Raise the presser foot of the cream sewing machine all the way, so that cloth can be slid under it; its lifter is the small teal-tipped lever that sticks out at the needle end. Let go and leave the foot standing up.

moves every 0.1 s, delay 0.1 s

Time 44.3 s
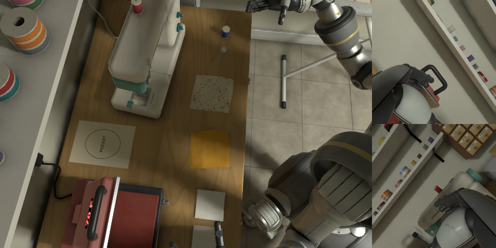C569 R556672398440492420420500560081t513490603i518589604m503590605r489590602l476588586e650723379 L507666253458488590591497542081t513510603i518411604m503411605r489410602l476412586e585733256

hold
L497503504498501500500t500497501i500503501m500504500r500504500l500503501
L492507510495501499500t500493501i500507501m500507500r500507500l500505503
L486510516491502499500t500490501i500510501m500510500r500510500l500507504
L482513521488503499500t500489500i500511500m500511500r500511500l500506503
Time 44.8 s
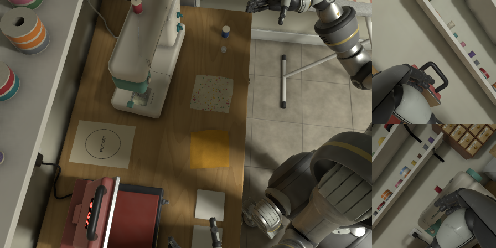C569 R556672398440492420420500560081t513490603i518589604m503590605r489590602l476588586e650723379 L503669257460495591592499540073t513504605i518418606m503417605r489417602l476417588e584733256

L480517525486504498500t500489500i500510500m500511500r500511500l500506503
L478518529484503498500t500489500i500510500m500511500r500511500l500507502e489499498
L478518531482503498500t500489500i500511500m500511500r500511500l500509502e486500500
L479519532482503499500t500495500i500501500m500501500r500505500l500508501e487499500
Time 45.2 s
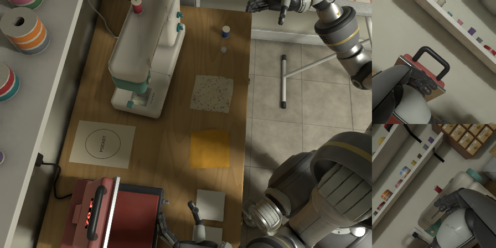C569 R556672398440492420420500560081t513490603i518589604m503590605r489590602l476588586e650723379 L494677270465517592594506535047t513491605i518431606m503431605r490431602l477426592e580733255

L480519533482502500500t501485498i500506499m500503499r500505500l500507500
L481519535482501501500t500499500i500502500m500502500r500502500l500501500
L483519536482500503500t500498500i500505500m500505500r500503500l500503500
L485519536483499504500t500501500i500501500m500500501l500503500
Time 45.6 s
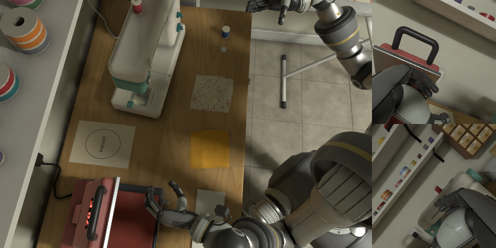C569 R556672398440492420420500560081t513490603i518589604m503590605r489590602l476588586e650723379 L487686283466538586594514530036t513483604i518435605m503433605r490435602l477431592e576733256

L486518537484497505500t501487498i500506499m500502500e498500499
L488519538484496506500t499500500i500501500l500501500e499496485
L490519537484496507500t499503501m500503500e498496486
L491519537484496508500t499507501e496498497
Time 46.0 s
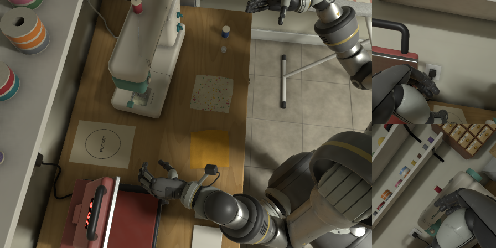C569 R556672398440492420420500560081t513490603i518589604m503590605r489590602l476588586e650723379 L481695300458556571590532528032t513481604i518438605m503436605r490436602l477434592e574732254

L492519538485495509500m500501500e496500504
L493519538486495509500e495501509
L494519538486495510500e493502511
L494519538486495511500e491502513
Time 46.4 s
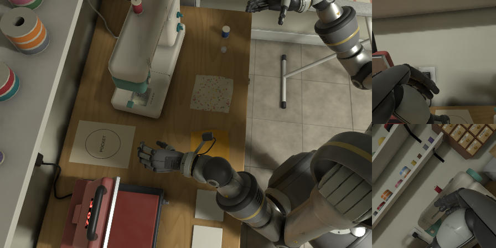C569 R556672398440492420420500560081t513490603i518589604m503590605r489590602l476588586e650723378 L478703315447563556584547526035t512484605i518437605m503437605r490436602l477434592e573732256

L493519538486496511500e493503518
L493518538486497511500e491502519
L494517535487498510500e490501517
L493515531489500509500
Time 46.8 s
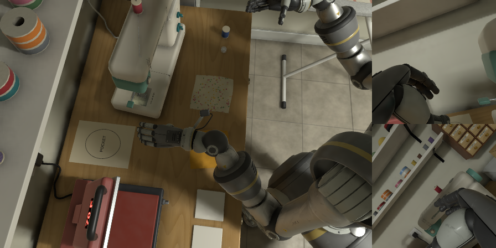C569 R556672398440492420420500560081t513490603i518589604m503590605r489590602l476588586e650723379 L474711331434563540573565519035t512485604i518437605m503437605r490436602l477434592e569733263

L493512525491501508500e492499512
L495509519493502506500e490498505
L497505510495501503500
L499502504
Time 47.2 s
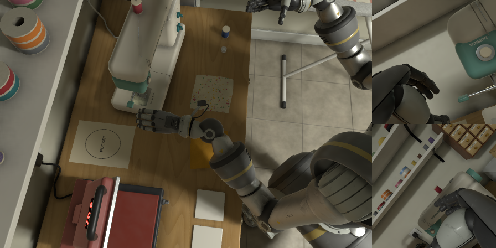C569 R556672398440492420420500560081t513490603i518589604m503590605r489590602l476588586e650723379 L472716341427561532566575508035t512485604i518437605m503437605r490436602l477434592e565733269

hold
L500500500
hold
L497502502
L493505505500501500500
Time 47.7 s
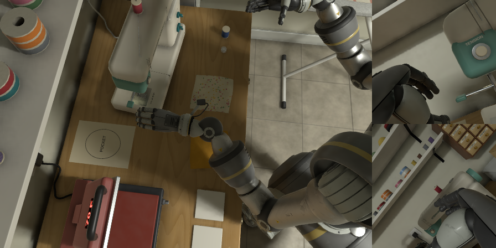C569 R556672398440492420420500560081t513490603i518589604m503590605r489590602l476588586e650723379 L472716341427561532566575508035t512485604i518437605m503437605r490436602l477434592e565733269

L487507508
L483508510
L481508512
L480506512
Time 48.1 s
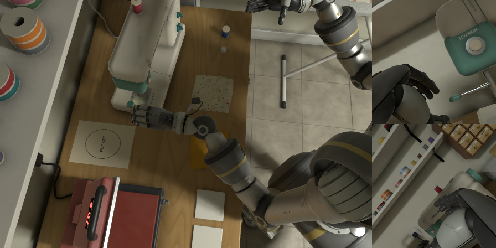C569 R556672398440492420420500560081t513490603i518589604m503590605r489590602l476588586e650723379 L467719344428561533566575507035t512485604i518437605m503437605r490436602l477434592e562732272

L481504511
L483502508
L486499506
L489496504e488495502
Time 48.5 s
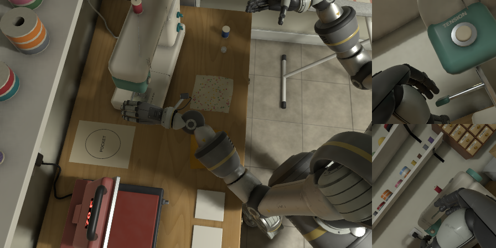C569 R556672398440492420420500560081t513490603i518589604m503590605r489590602l476588586e650723379 L458721349428561533566575507035t512485604i518437605m503437605r490436602l477434592e557731279

L493495503e490496500
L497493501e494498500
L500493501e497499500
L500492500e497499500
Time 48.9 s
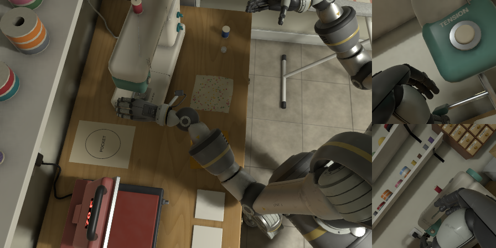C569 R556672398440492420420500560081t513490603i518589604m503590605r489590602l476588586e650723379 L455719350428561533566575507036t512486605i518437605m503437605r490436602l477434592e553729280

L500492500e498499500
L500493500t501498500
L500494500t502497500
L500495500
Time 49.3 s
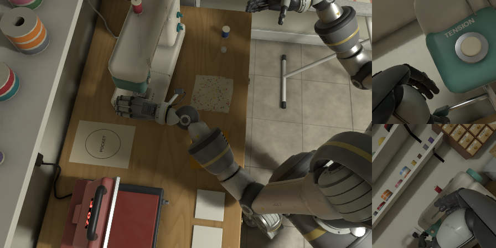C569 R556672398440492420420500560081t513490603i518589604m503590605r489590602l476588586e650723379 L455716351428561533566575507036t512486605i518437605m503437605r490436602l477434592e552729280

L500496500
Lt502495500
hold
Lt503493499
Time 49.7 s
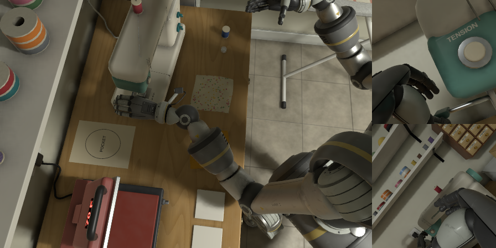C569 R556672398440492420420500560081t513490603i518589604m503590605r489590602l476588586e650723379 L455715351428561533566575507039t511489605i518437605m503437605r490436602l477434592e552729280

L501498500t503493499i500498500m500498500r500499500l500499500
L501500500t503496499i500494500m500495500r500495500l500495500
L502503500t503501500i500491500m500491500r500492500l500492500
L505506498t503506500i500489500m500489500r500489500l501492500
L508507496t503511500i500489500m500489500r500489500l501493499
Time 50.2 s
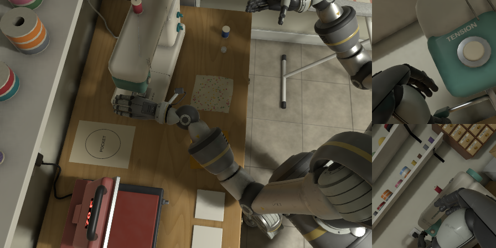C569 R556672398440492420420500560081t513490603i518589604m503590605r489590602l476588586e650723379 L456716350427560533566575507049t514490605i518429605m503429605r490428602l477426592e553729279

L514506493t500514500i500489500m500489500r500489500l500492497
L521503490t498514500i500491500m500489500r500489500l499490496
L528499488t498512499i500491499m500489500r500492500l499491496
L533496486i500493499m500492500r500493500l500494497
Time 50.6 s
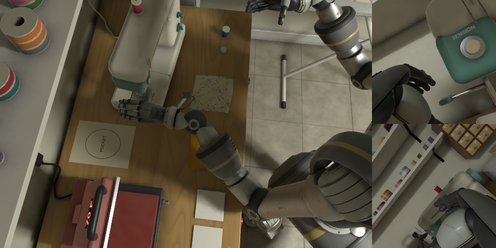C569 R556672398440492420420500560081t513490603i518589604m503590605r489590602l476588586e650723379 L463717347428561533566575507076t513505605i518417605m503417606r489416603l477418589e557731276

L535494484t500504499r500495500l500495497e523505478
L535493484
L533492485
L530493487e515500479
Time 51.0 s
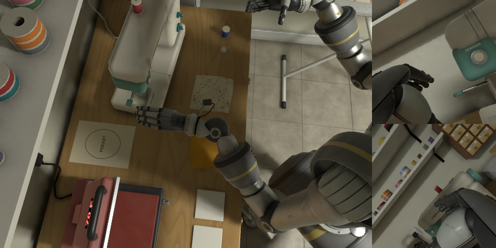C569 R556672398440492420420500560081t513490603i518589604m503590605r489590602l476588586e650723379 L478714340428561533566575507081t513510603i518411604m503411606r489410602l477414587e567733268

L523493490e504497477
L516494492e501497483
L510497495
L504499499
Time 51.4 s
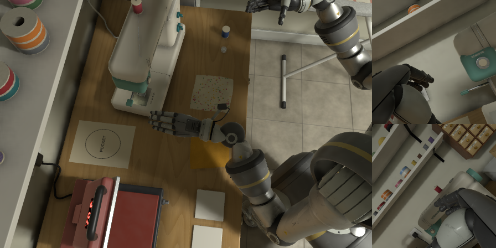C569 R556672398440492420420500560081t513490603i518589604m503590605r489590602l476588586e650723378 L487711336428561533566575507081t513511603i518411604m503411606r489410602l477414587e572733259

hold
hold
hold
hold
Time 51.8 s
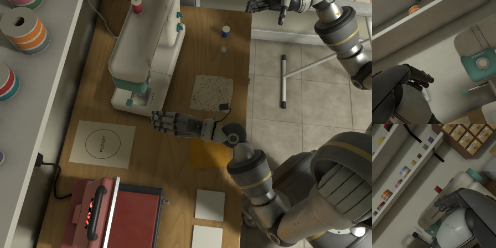C569 R556672398440492420420500560081t513490603i518589604m503590605r489590602l476588586e650723378 L488711336428561533566575507081t513511603i518411604m503411606r489410602l477414587e572733259

hold
hold
hold
hold
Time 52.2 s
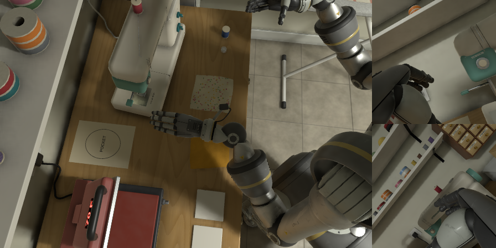C569 R556672398440492420420500560081t513490603i518589604m503590605r489590602l476588586e650723378 L488711336428561533566575507081t513511603i518411604m503411606r489410602l477414587e572733259

done
